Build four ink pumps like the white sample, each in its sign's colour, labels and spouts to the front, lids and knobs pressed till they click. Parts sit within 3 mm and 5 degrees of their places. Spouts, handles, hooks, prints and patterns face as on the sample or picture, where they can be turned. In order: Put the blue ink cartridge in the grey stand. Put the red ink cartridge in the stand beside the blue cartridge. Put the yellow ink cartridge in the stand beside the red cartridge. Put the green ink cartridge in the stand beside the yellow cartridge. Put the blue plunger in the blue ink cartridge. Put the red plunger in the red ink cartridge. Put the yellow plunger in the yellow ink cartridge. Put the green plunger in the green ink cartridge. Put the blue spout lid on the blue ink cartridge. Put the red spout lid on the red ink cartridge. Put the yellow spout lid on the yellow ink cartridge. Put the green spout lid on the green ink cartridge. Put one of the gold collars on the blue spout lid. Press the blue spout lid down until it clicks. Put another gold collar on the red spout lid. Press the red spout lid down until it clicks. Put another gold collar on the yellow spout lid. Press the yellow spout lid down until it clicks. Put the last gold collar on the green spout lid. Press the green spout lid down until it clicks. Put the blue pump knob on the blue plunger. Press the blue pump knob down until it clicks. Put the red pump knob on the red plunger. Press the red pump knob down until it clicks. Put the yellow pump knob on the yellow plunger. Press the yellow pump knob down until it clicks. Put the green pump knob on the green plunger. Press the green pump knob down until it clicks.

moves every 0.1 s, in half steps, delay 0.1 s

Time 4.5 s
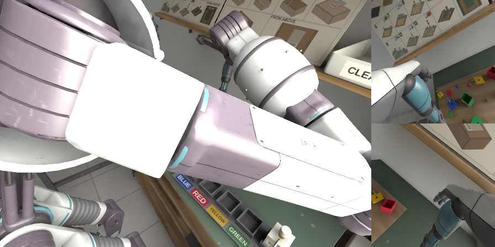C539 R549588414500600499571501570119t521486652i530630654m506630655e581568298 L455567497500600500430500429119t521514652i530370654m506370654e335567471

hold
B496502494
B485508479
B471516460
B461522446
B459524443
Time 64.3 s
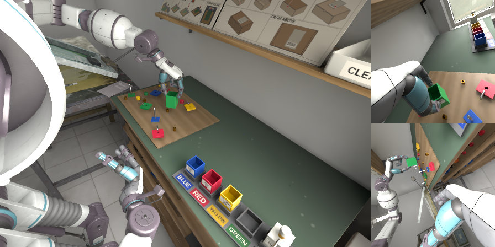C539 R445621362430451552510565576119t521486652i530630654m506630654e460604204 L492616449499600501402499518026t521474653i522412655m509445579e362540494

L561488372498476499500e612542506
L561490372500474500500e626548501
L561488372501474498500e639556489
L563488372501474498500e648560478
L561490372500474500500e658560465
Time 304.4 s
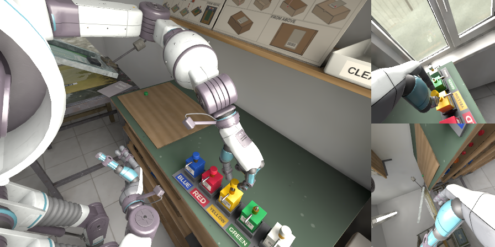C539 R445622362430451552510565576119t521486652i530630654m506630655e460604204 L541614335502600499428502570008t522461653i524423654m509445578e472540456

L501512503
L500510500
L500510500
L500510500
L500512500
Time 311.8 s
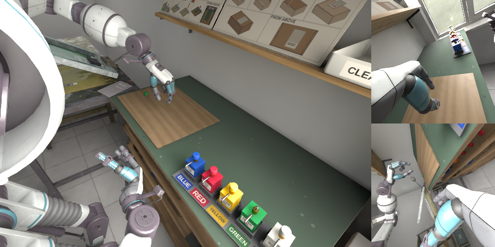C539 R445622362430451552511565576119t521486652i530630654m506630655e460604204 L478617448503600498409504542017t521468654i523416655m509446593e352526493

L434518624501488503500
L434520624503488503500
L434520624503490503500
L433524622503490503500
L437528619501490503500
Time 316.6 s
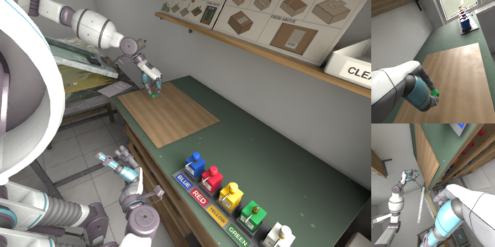C539 R445622362430451552510564576119t521486652i530630654m506630655e459604204 L464630478500600501405500531006t521460653i523421654m509446580e339526488

L569478379498510499500e579502525
L569478377498510499500e589502525
L569480377498510499500e596504523
L571478378499510497500e604504520
L570478380499510497500e613508515
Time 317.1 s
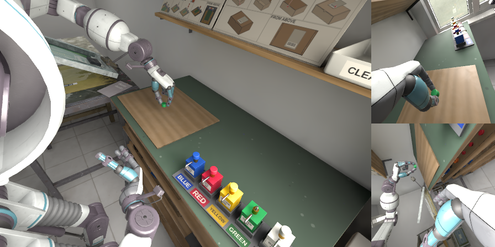C539 R445622362430451552510565576119t521486652i530630654m506630655e459604204 L481624448500600500408500539006t521460653i523421654m509445579e359527494

L569478377498512499500e619510511
L569478377498512499500e624514505
L569478379498512499500e630514496
L569480379501510498500e635514490
L570476380501510498500e636512482
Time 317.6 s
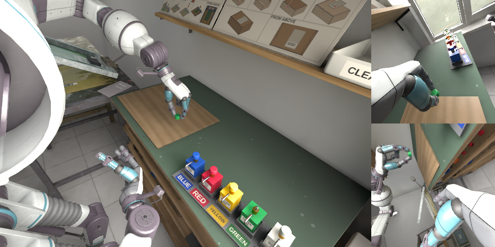C539 R445622362430451552510565576119t521486652i530630654m506630654e459604204 L499619417500600499412500548006t521460653i523421654m509445579e390529497

L569478377499512497500e637514473
L569478377498512499500e637512464
L569482379498512499500e636512456
L570476380499510497500e633506448
L569480379501510498500e630506440
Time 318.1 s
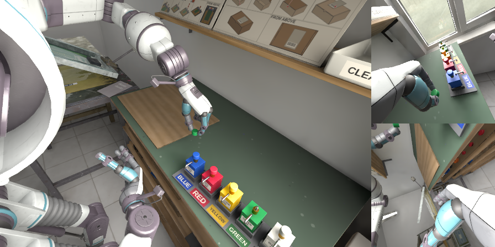C539 R445622362430451552510564576119t521486652i530630654m506630655e459604204 L518613384500600499418501557006t521460653i523421654m509445579e432532486

L569478377501510498500e627504432
L569478379499510497500e621502425
L569480379499510497500e614502420
L570478380499508497500e608500413
L570482380499508497500e603500405
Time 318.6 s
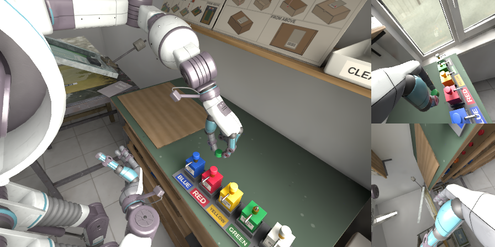C539 R445622362430451552510565576119t521486652i530630654m506630654e459604204 L535608353501600499423501564006t521460653i523421654m509445579e463532467

L569490379499508497500e596504402
L564500386499508497500e584510403
L558510399499506497500
L545526424
L531536448498502499500
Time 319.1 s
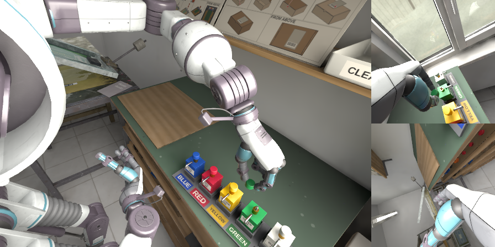C539 R445622362430451552510564576119t521486652i530630654m506630654e459604204 L550606327501600499427501568006t521460653i523421654m509445579e480533447

L517536475501502498500
L508528492
L502516501
hold
L499500502
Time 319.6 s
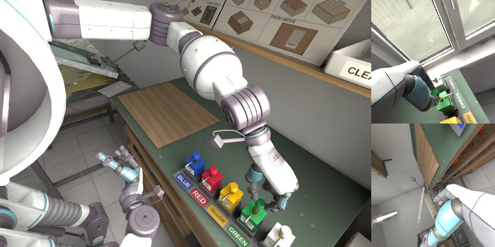C539 R445622362430451552510565576119t521486652i530630654m506630655e460604204 L555614320502600499428502569006t521460653i523421654m509445579e485539439

hold
hold
L499502502498500499500
L497506503498500495500
L496510505
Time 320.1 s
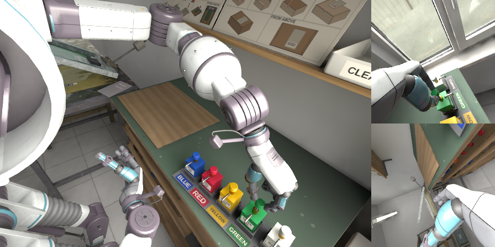C539 R445622362430451552510565576119t521486652i530630654m506630654e460604204 L555614320502600499428502569006t521460653i523421654m509445579e484539440

L497512503500500496500e496504505
L499512502
L500512500
L500512500t503487497m500499500
L500510500
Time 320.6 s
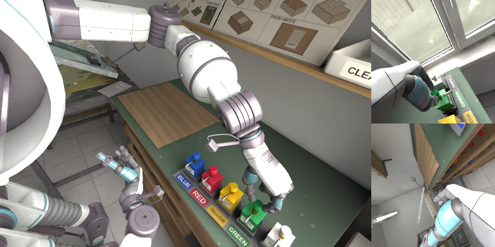C539 R445622362430451552510565576119t521486652i530630654m506630654e459604204 L554617320505600498428505569006t522460653i523421654m509445579e483541441

L500510500
L500512500
L500510500
hold
hold
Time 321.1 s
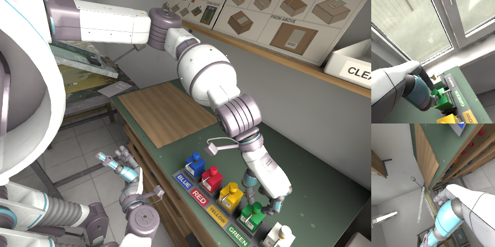C539 R445622362430451552510565576119t521486652i530630654m506630655e459604204 L554619320505600498428505569007t523460653i523421654m509444579e483543440

Lt501490497i501510497
Lt500497499i500503499
Lt500501500i500499500
hold
Lt500501500
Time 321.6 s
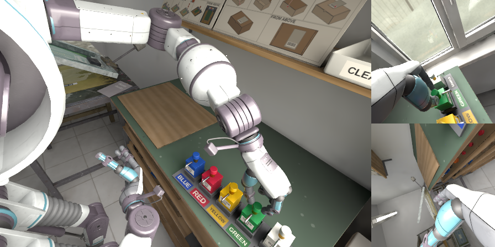C539 R445622362430451552510565576119t521486652i530630654m506630655e459604204 L554619320505600498428505569009t522461653i523420655m509444579e483543440

Lt500501500i500499500
Lt501503500i500497500
Lt500508500i499494500m500501504
Lm500500507
Lt499505500i499498500m500500507
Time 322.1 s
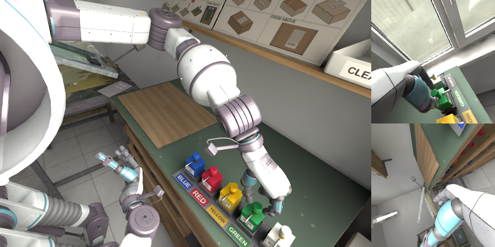C539 R445622362430451552510565576119t521486652i530630654m506630654e459604204 L554619320505600498428505569018t522468653i522414655m509445582e483543440

L500498500t499501500i500501500m500500508
L500490500
L499480502m500501505
L495472507498500499500m500500503
L490472513496500498500
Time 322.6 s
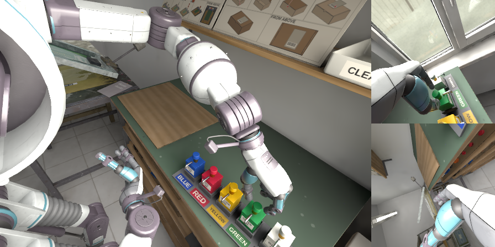C539 R445622362430451552510565576119t521486652i530630654m506630654e459604204 L554616321505600498428505569018t521469653i523415655m509446591e483541441

L482482523494500498500
L476496527494500498500
L479508524494500500500m500500501e477508529
L488510512
L498508504
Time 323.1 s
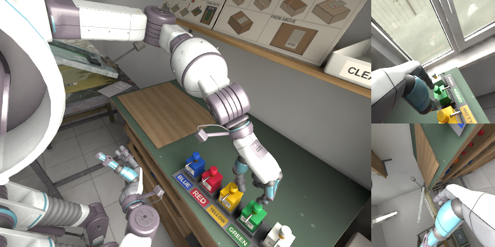C539 R445622362430451552511565576119t521486652i530630654m506630654e460604204 L550615326507600494428509569018t521469653i523415655m509445593e477542449

hold
hold
hold
hold
hold
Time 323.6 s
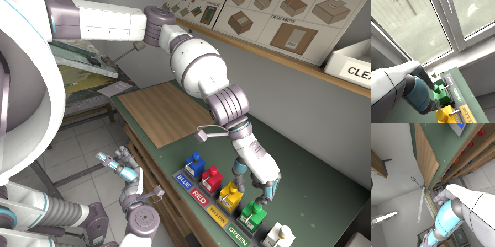C539 R445622362430451552510565576119t521486652i530630654m506630655e459604204 L550615326506600494428509569018t521469653i523415655m509445593e477542449

L500504500501500498500
L498508499
L497512501
L497518503
L497526503
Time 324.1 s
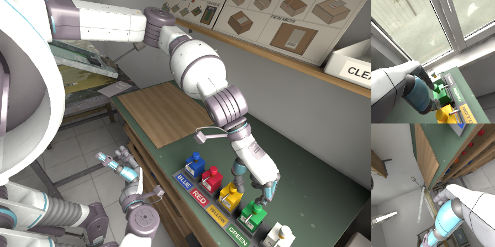C539 R445622362430451552510565576119t521486652i530630654m506630654e459604204 L550616326508600494428510569018t521469653i523415655m509445593e477543449

L496536505
L494542504
L494544504
Li500502501
L497542501
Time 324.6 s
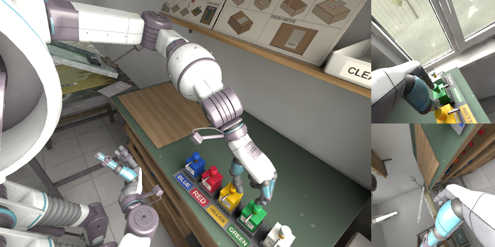C539 R444622362430451552511565576119t521486652i530630654m506630655e459604204 L549617326511599491428514568019t521469653i522413654m509445593e475547450

Li500504501
hold
L497534501
L500522500
L501510498i501504500
L501496498e518466488
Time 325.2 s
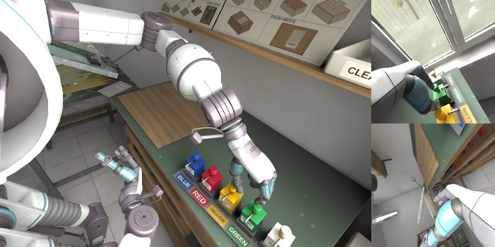C539 R444622362430451552511565576119t521486652i530630654m506630654e459604204 L549617326510599491428514568019t521469653i522414655m509445593e475547450

L501482498i501504500
L498470499
L493460495i500499500
L484452491
L471446481i499497500
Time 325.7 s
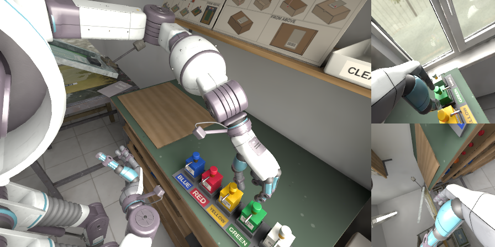C539 R445622362430451552511565576119t521486652i530630654m506630654e460604204 L548610325507600494428510569017t521469653i523417655m509445593e477539450

L454446470e508472497
L444454459e510478491
L440466457e512488488
L448478463e510496487
L463488475
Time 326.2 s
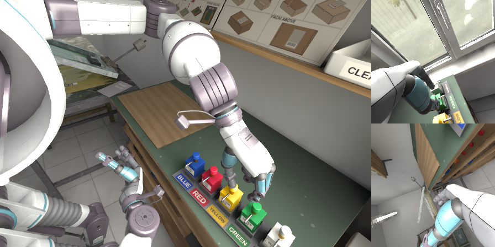C539 R445621362430451552511564576119t521486652i530630654m506630655e460604204 L538599318508600494428510569018t521469653i522415655m509445593e479535449

L481492488
L493500495
hold
hold
hold
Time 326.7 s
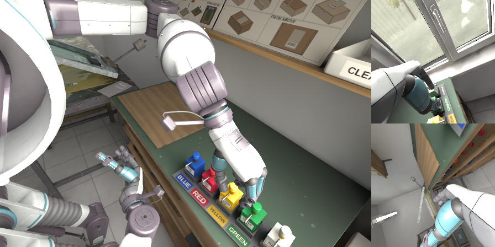C539 R445622362430451552510565576119t521486652i530630654m506630654e460604204 L533598315507600494428509569018t521469653i522415655m509445593e480535447

hold
hold
hold
hold
hold
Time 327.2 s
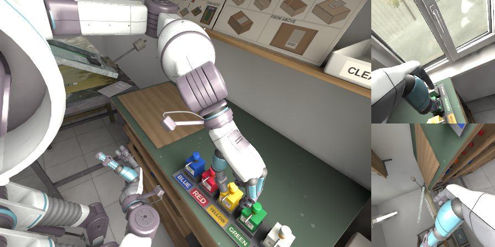C539 R445622362430451552510565576119t521486652i530630654m506630655e460604204 L533598315507600494428509569018t521469653i522415655m509445593e480535447

hold
hold
hold
hold
hold
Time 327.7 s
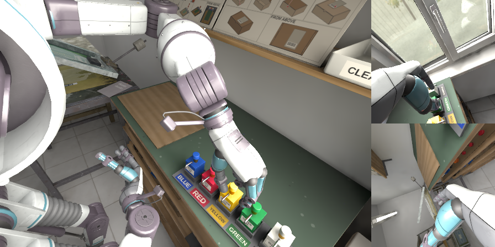C539 R445622362430451552510565576119t521486652i530630654m506630654e460604204 L533598315507600494428509569018t521469653i522415655m509445593e480535447

done
